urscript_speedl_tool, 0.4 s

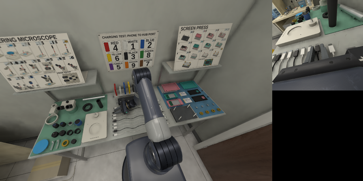R -188 746 411, -89 41 -21, -23 -1 97, 22. Base. Head -12 48. Camera 762, 0 74 67, 100 0 0

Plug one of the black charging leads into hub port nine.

speedl(in_tool([-0.004, 0.001, 0.016, 0.00, 0.00, 0.00]), a=5)
rq_move(204)
set_base([0.000, 0.000, 0.000])
set_head([0.00, 0.00])
